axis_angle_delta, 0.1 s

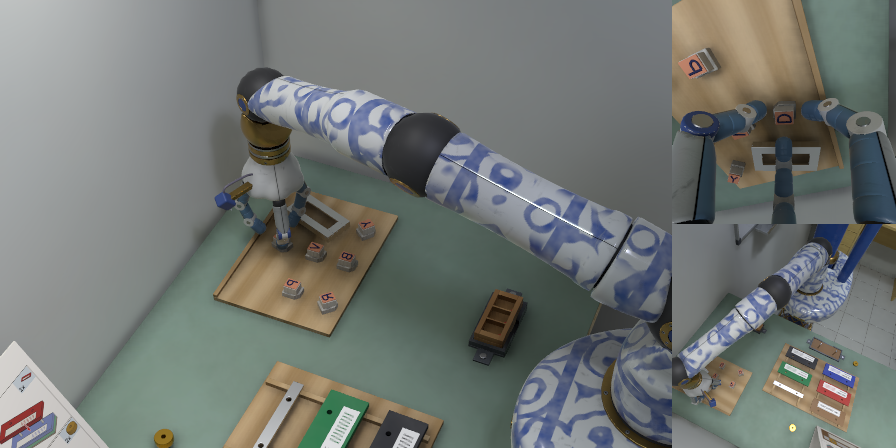R 671 -175 52, 0 2 -100, 63 -78 -2, 39, tips 0 -27 147, 24 14 146, -24 13 146. Base. Camera 48 851 1247, 32 -63 -71, -91 -41 -5

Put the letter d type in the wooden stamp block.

position: 0.0 -0.3 -0.2; rotation: -0.77 -0.19 0.61 0.7; gripper: 3.9; thumb: 0.0 0.1 -0.1; index: 0.0 0.0 0.0; middle: 0.0 0.0 0.0
